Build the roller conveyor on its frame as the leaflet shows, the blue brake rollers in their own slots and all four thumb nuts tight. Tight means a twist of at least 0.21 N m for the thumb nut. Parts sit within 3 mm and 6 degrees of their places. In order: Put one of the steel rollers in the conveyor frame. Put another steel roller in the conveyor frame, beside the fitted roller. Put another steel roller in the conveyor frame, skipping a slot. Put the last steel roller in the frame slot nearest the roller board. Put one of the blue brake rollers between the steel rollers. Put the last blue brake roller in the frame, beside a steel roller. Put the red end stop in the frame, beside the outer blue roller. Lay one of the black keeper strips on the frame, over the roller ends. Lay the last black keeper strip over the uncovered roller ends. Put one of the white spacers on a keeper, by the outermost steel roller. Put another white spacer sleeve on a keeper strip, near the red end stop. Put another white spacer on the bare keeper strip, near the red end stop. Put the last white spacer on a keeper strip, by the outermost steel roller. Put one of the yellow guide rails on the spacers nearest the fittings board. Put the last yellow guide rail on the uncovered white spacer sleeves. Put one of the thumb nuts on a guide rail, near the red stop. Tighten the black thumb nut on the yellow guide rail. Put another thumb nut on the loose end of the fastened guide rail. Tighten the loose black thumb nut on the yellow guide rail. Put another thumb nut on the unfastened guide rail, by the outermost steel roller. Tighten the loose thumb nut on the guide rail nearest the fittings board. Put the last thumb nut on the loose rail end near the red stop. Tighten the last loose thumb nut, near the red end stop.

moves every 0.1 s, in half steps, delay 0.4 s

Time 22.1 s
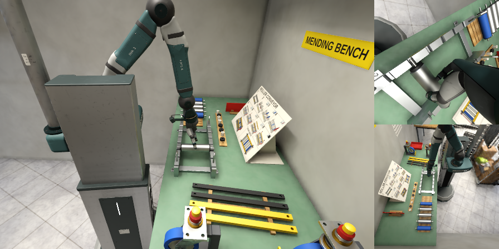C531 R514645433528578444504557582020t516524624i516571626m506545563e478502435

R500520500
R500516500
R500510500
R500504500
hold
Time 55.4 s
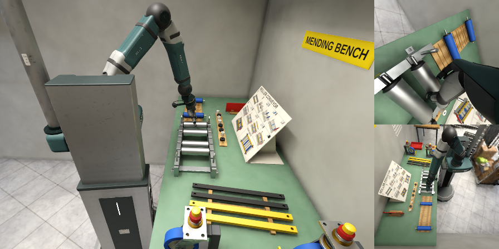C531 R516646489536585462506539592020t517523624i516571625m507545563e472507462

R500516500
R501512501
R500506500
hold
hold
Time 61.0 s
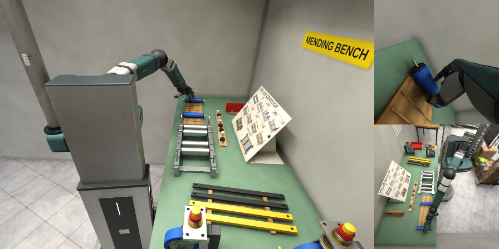C531 R515654601545586524504471596027t515518624i516575625m506543574e464556501

Rt501517497i502484497m500500497
Rt502524494i503478494
Rm500500497
Rt502524493i502477493m500500497
Rt502523494m500500497
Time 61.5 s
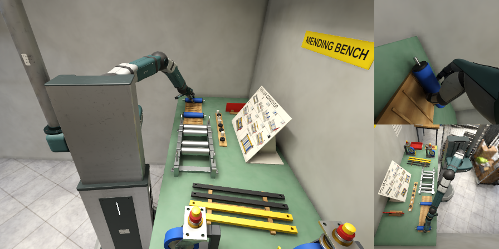C531 R516656601546586524504471596021t515521624i516572625m506543573e464559501

R499490501m500500497
R500474500
R500450500t502524493m500500497
R501432499
R500422500m500500497
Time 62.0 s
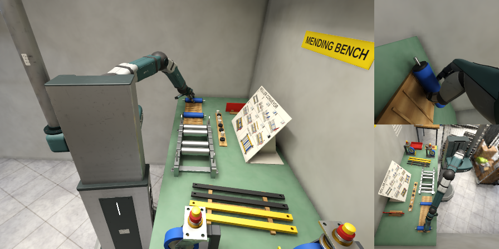C531 R516656601546586524504471596020t515523624i515571625m506543568e464559501

R500426500
R499442499
R499460499t501524493m500502499
R500480500
hold
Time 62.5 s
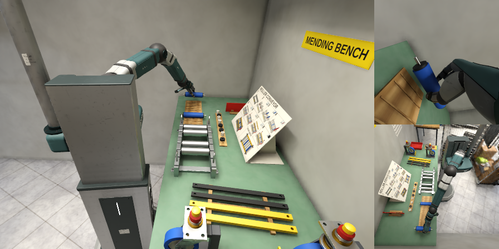C531 R516641601546586524504471596020t516522624i514570625m506543564e464549500

hold
B497500499
B488500497
R500496497 B475500495
B462500492
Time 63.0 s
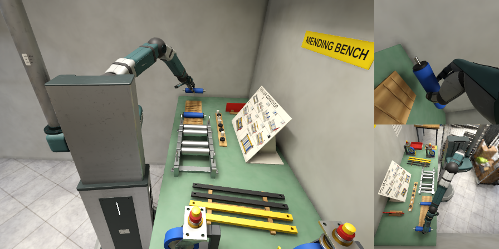C531 R516635601545586524504471596020t516522624i514570625m506545563e463542498

Rt500524493 B451500489
B442501487
B436501486
B434501486
B434501487
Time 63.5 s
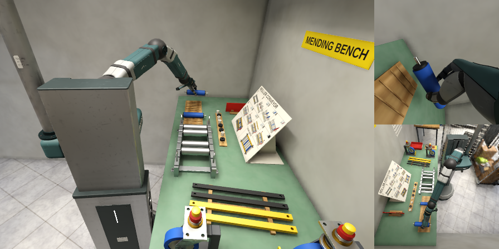C531 R520635588546586523506471596020t516522624i514570625m506545563e465542489

B438501487
B444501489
B454500491
B465500493
B478500495
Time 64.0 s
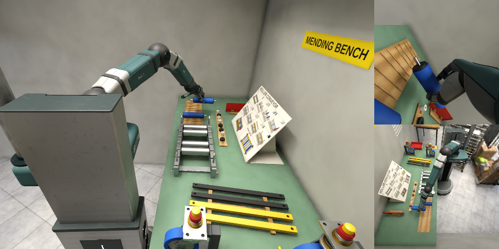C531 R532635550547586521511471595020t515522624i514570625m506545563e471542454

hold
hold
hold
hold
hold
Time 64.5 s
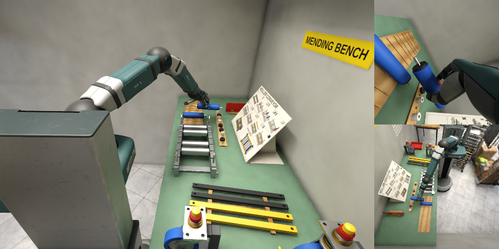C531 R537634528548586520513471595020t515522624i514570625m506545563e475542431

R491486479497500500500
R481476460493498498500
R473460440492496497500
R468454426489496497500
R465452417487496498500
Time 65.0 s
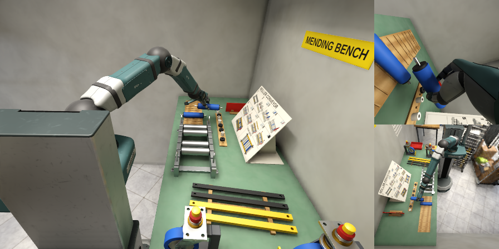C531 R537635528548586520513471595020t515522624i514570625m506545563e475542431

R465454414484496498500t500524493i504477493
R465464409483496500500
R464478404483498500500
R466500403483498502500
R468516403482498501500
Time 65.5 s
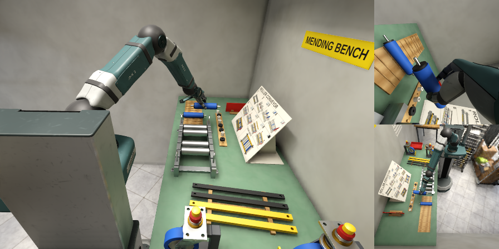C531 R530625511549586514510479597020t515522624i514570625m506545563e471524423

R473528405480498502500
R474534406482498504500
R474538409483500505500
R474540412483500505500
R479542426483498505500
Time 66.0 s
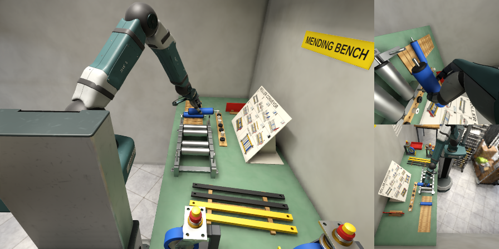C531 R522623489549587504507492599020t513523624i515570625m506545563e466509412

R484544443484498504500
R491540464487498504500
R496530484t503523493
R497516494496500501500
hold
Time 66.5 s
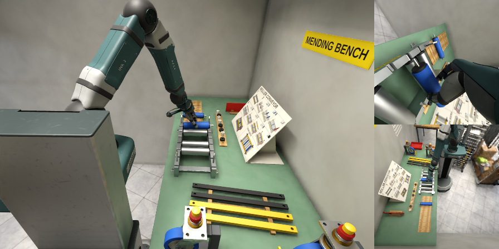C531 R515634464546588490506509599020t513523624i515571625m506545563e466506408

hold
R500498500500500500500
hold
R500498500
hold
hold
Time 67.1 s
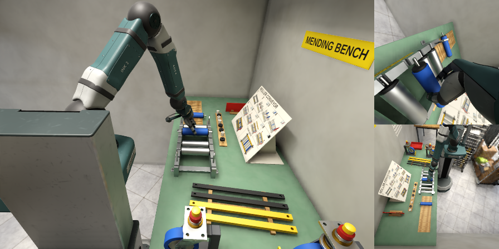C531 R514640461545588486504513599020t514523624i515571625m506545563e469508409

R503508500503502500500
R504520499506506500500
R504524499
R501518499
R501510499
R501506499
R499502501
R496502501
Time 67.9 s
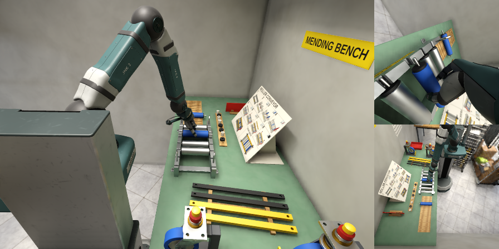C531 R514643461544589487507511599020t514523624i515571625m506545563e470511411

R497508500
R499514499
R500518500
R501518501
R501520501
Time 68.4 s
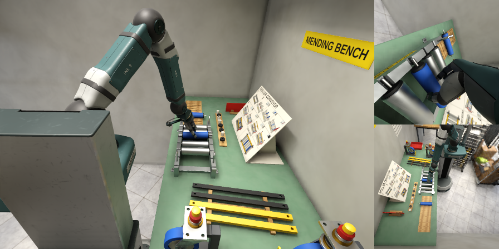C531 R514645461544589487507511599020t514523624i515570625m506545563e471512412

R503522500t503524494i503479494
R503522500
hold
R500518500
hold
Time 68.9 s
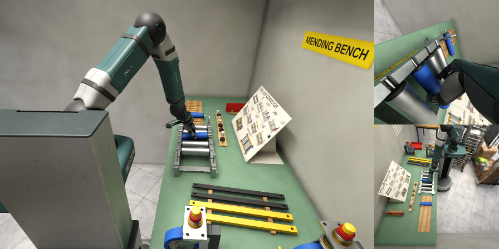C531 R514648461545589488507510599021t514521624i515570625m506545563e473514414

hold
R503482500
R503462500
R501448499
R500446497
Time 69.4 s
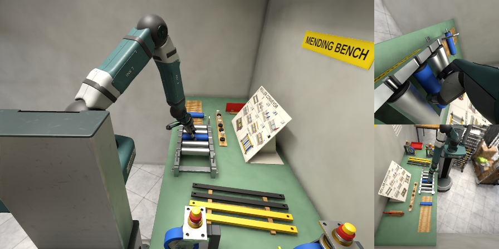C531 R514650461544589488507510599021t513521624i515569625m506545563e473516415

R501456499i503478493
R503468500
R501484499
R501492499
hold
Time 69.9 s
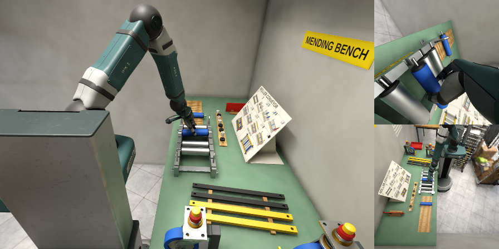C531 R514640461544589487507511599021t515522624i515570625m506545563e470510410

hold
hold
hold
hold
hold
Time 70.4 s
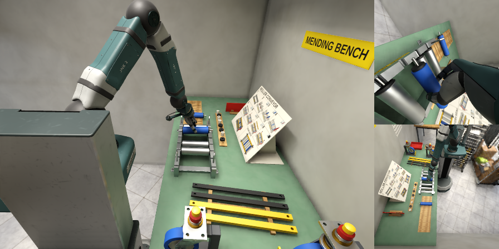C531 R514637461544589487507511599021t515522624i515570625m506545563e468507408

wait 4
R500514500490498507500
R500530503481498512500
R501536504486498511500
R501530501
R501518499
R501508499500500500500
R499502501
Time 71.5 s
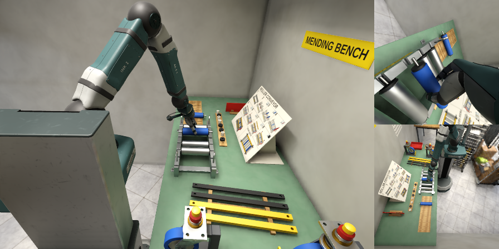C531 R514641461540590482505518598021t515522624i515570625m506545563e469509410

R496502501
R497508500
R500514500
R501518499
R501518499
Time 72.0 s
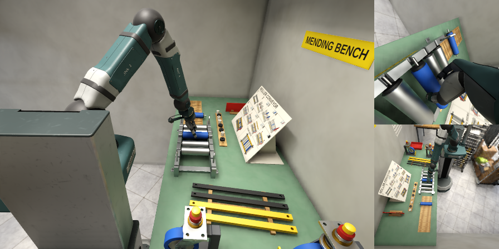C531 R515646461539590479505521598021t515522624i515570625m506545563e471512412

R500514500
R500512503
R501512501
hold
hold
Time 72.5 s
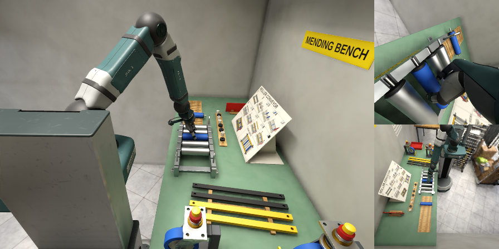C531 R514649461539590479505520598021t515522624i515570625m506545563e473515414

R503492500
R504474499t501525493
R504458499
R502450496
R500458497
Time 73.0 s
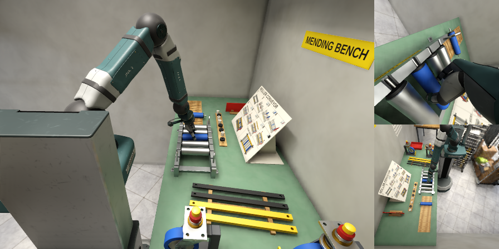C531 R514650461539590481505519598021t514521624i515568625m506545563e473515414

R500472500
R501486501
R501494499
hold
R500498500
